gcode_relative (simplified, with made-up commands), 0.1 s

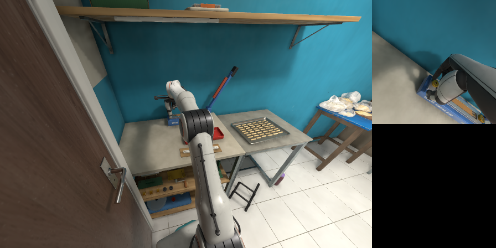R 850 -95 902, 1 1 -100, 99 -12 0, 24, tips 21 36 177, 21 101 179, 9 62 105, -14 57 94, -31 55 85. Camera 22 121 1423, 74 -32 -59, -40 -92 0

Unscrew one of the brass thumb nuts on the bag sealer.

G91 G1 X11.5 Y-5.4 Z-0.5 A0.0 B0.0 C0.0 S21.9
